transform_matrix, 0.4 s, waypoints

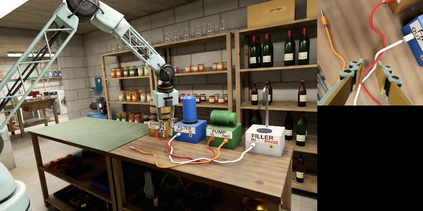R 786 -263 917, 11 13 -99, 82 -57 1, 32. Base. Camera -120 -923 1263, 78 60 -17, 60 -80 -8
matrix: 0.561 0.821 0.106 0.786 0.811 -0.571 0.131 -0.263 0.168 0.013 -0.986 0.917; gripper: 0.032
base: 0.000 0.000 0.000

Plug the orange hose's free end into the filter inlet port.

matrix: 0.135 0.991 0.026 0.738 0.974 -0.137 0.181 -0.141 0.183 0.001 -0.983 0.904
